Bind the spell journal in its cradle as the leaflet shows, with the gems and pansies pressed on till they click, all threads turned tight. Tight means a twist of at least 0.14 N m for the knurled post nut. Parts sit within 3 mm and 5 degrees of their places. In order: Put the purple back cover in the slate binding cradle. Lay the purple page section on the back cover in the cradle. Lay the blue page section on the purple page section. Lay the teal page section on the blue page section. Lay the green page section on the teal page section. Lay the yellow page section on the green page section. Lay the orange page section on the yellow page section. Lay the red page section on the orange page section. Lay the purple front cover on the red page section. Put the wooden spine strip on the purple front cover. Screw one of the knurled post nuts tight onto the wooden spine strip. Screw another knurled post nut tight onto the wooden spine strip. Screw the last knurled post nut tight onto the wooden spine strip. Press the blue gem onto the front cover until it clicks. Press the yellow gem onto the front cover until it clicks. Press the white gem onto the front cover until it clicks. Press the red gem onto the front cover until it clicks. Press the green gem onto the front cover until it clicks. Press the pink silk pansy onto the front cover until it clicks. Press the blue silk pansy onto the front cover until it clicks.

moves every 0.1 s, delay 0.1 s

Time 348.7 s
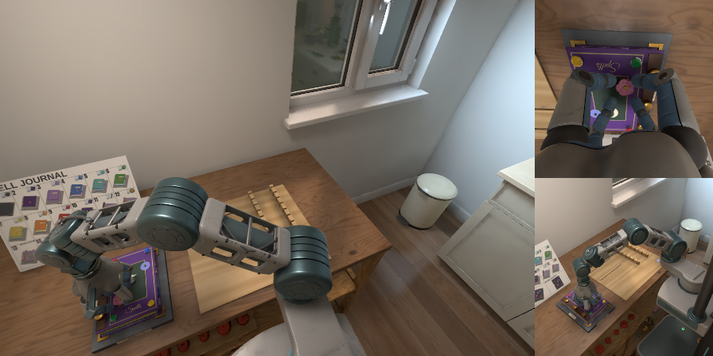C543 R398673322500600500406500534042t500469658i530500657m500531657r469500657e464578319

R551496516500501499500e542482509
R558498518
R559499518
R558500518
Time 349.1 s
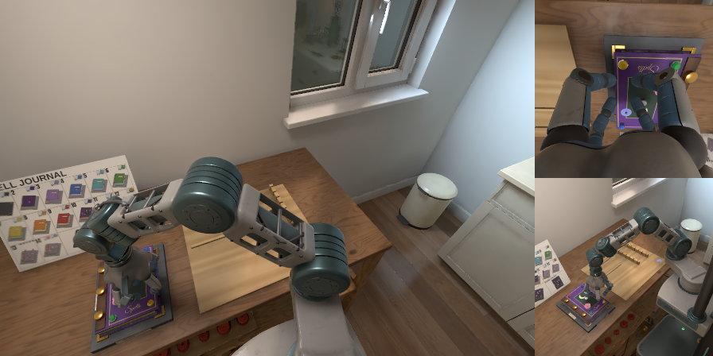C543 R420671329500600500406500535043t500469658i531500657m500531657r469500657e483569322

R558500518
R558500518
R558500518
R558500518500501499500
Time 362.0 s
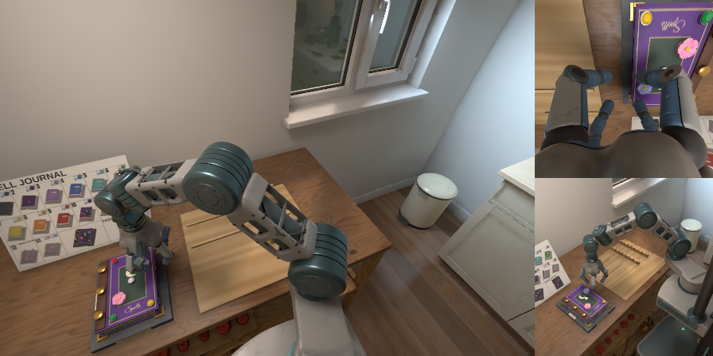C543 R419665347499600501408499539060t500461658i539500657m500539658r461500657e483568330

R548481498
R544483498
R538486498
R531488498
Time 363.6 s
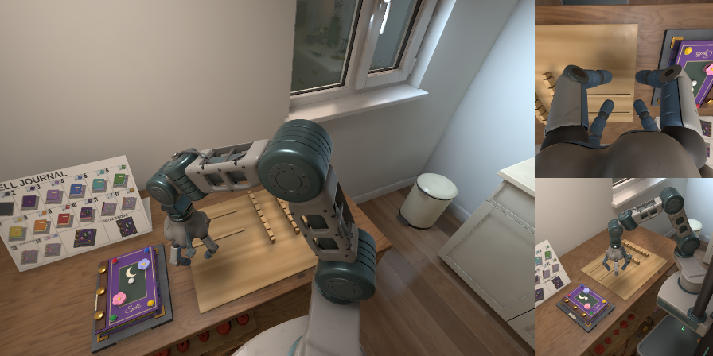C543 R450653346500600500408500539060t500461658i539500657m500539658r461500657e512556325

hold
hold
hold
hold
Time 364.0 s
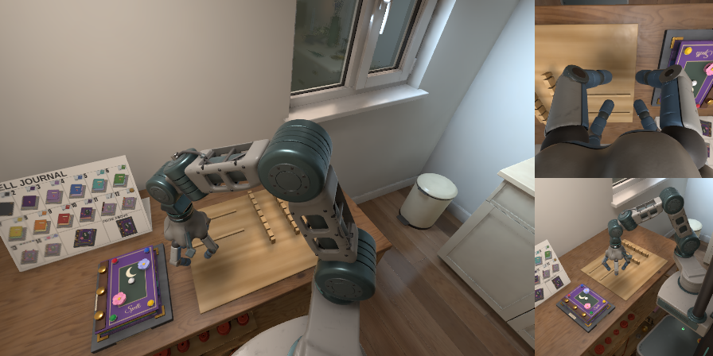C543 R450653346500600500408500539060t500461658i539500657m500539658r461500657e512556325

done
